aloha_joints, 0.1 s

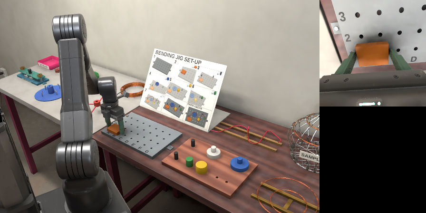R joints -66 45 96 0 39 45, 306 390 34, 0 0 -100, 35 -94 0, 80. Torso joints 447. Base. Camera -47 -874 881, 37 78 -50, 88 -46 -8
[-1.148, 0.779, 1.679, 0.000, 0.683, 0.788, 0.73, 0.447, 0.000, 0.000, 0.000]

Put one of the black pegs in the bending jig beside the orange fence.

[-1.145, 0.750, 1.677, 0.000, 0.714, 0.785, 0.73, 0.447, 0.000, 0.000, 0.000]
